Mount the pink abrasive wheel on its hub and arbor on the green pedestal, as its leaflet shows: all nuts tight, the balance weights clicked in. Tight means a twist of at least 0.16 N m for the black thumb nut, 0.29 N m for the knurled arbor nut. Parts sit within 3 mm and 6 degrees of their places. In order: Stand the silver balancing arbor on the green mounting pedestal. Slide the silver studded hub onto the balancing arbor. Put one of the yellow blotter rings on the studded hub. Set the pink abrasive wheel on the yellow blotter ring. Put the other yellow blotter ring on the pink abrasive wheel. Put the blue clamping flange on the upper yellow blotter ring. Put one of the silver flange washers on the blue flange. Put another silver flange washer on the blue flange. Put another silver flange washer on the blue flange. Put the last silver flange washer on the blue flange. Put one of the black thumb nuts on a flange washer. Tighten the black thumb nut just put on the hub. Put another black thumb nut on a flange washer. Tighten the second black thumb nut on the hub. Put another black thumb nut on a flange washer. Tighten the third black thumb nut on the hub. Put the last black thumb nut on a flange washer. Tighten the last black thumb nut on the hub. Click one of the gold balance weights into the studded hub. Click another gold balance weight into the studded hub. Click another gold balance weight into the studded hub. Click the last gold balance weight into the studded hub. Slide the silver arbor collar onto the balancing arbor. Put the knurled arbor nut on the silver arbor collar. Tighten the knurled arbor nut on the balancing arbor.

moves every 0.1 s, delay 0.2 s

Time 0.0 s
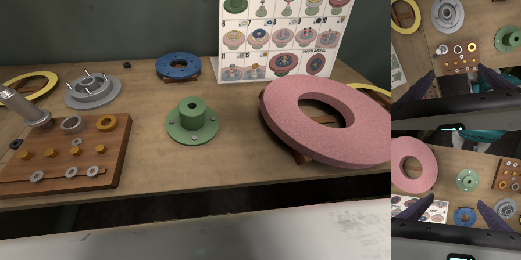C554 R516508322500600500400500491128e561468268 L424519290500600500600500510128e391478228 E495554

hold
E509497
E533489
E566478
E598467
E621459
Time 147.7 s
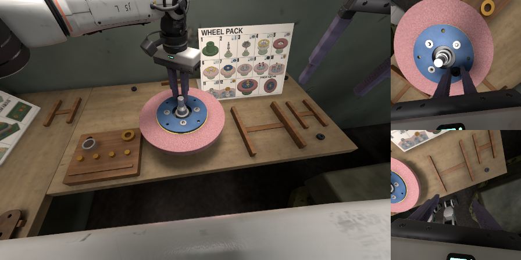C554 R573550312500600500593500464096e624502260 L487589346500600499417500555026e433518295 E495554

L501500500500554499500
L501500500499555499500
L501500500499555499500
L501500500500552499500
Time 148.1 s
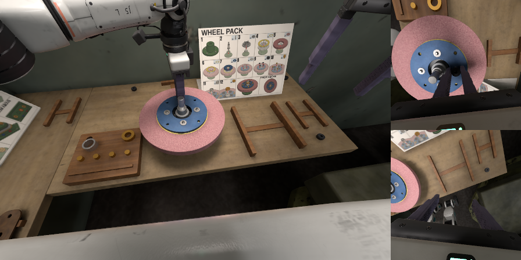C554 R573550312500600500593500464096e625502260 L487589346499600500485500599026e433520295 E495554

L501500500500542499500
L501500500499531500500
L501500500500527500500
L501500500500526499500
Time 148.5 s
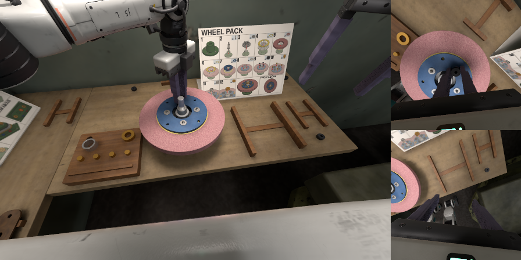C554 R573550312500600500593500464096e625502260 L487589346500600500557500582026e432522296 E495554

L501500500500526499500
L501500500500526500500
L501500500500526500500e501499500
L500500500500525500500
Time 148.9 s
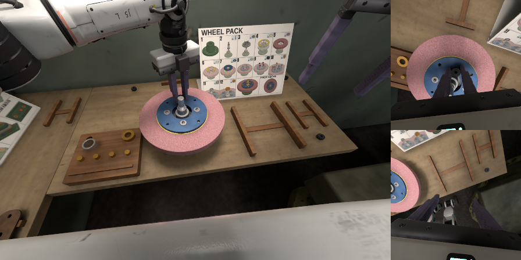C554 R573550312500600500593500464096e625502260 L487589346500600500585500553026e432523296 E495554

L500500500500516500500
hold
hold
L500500500500501500510
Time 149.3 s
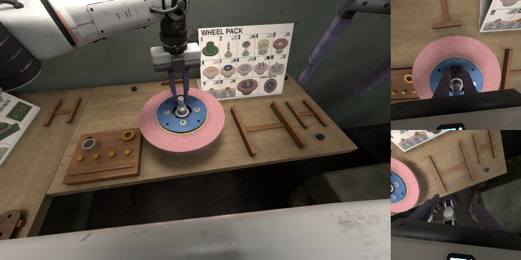C554 R573550312500600500593500464096e624502261 L487589346500600500597500523027e432523296 E495554

L500500500500501500508
hold
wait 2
L500500500500500500500
hold
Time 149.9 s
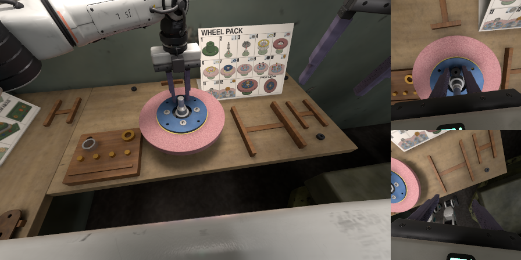C554 R573550312500600500593500464096e624502260 L487589346500600500598500522035e432523296 E495554

hold
R509510502500500500460 L499487499
R519520505500500500460 L497474496
R528529506500500500460 L491466487
R533536507500500500460 L484464476
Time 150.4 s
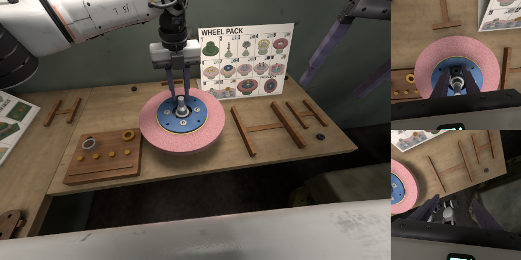C554 R576553313500600500593500464093e626503260 L487585346500600500598500522035e432522295 E495554

R535538509500500500480 L478464470
R536539509 L476466468
R537539509 L476468466
R537539509 L475470465e470483481
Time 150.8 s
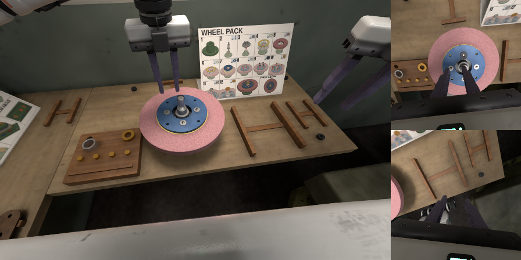C554 R591569317500600500593500464042e632515256 L479569335500600501598500522035e422514292 E495554

R536538509 L473473463
R536538509e505522494 L472477461
R535538509 L471481460e469487474
R534538508 L471485459e468486469
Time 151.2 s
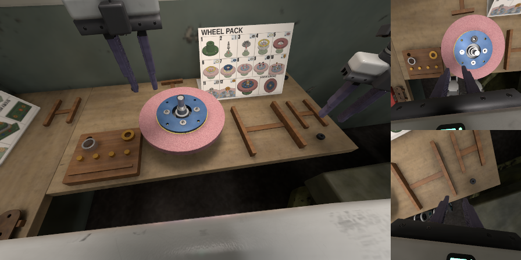C554 R607586321499600499593500464040e635525252 L468556319500600501598499522035e407507283 E495554

R532537508 L470489457e469493469
R528536508 L470493457e469501470
R520531506 L470496458e470506470
R512523504e500506502 L471498460e473508470
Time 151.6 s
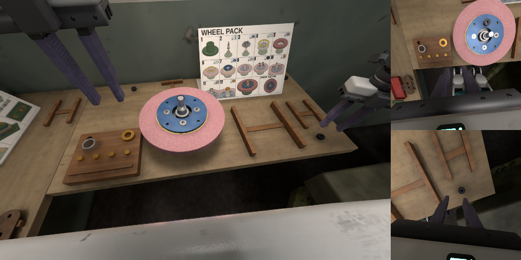C554 R622604324500600499593500464040e636531251 L455550301500600501598499522035e392503270 E495554

R505512502 L477500467e479507475
R501504501 L484500476
L491501487
hold
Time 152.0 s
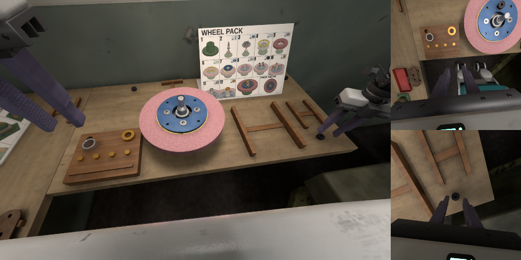C554 R627612325500600500593500464040e636533252 L444550285501600501598499522035e380506257 E495554

hold
hold
L500500500499500500500
hold
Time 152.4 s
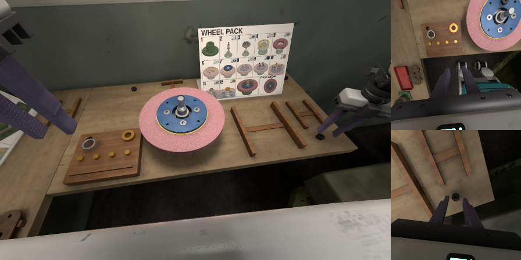C554 R627613325500600500593500464040e636533252 L443550283500600500598500522035e378507254 E495554

hold
R499500501
hold
hold
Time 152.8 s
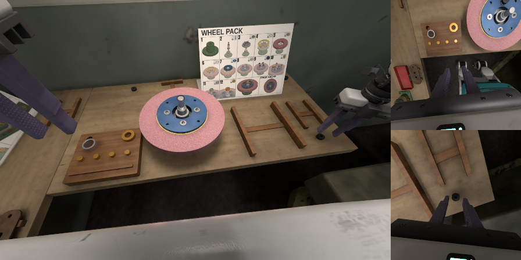C554 R627612325500600500593500464040e636533252 L443550283500600499598500522035e378507254 E495554

hold
R501510500
R501519500
R501521500
R500518500
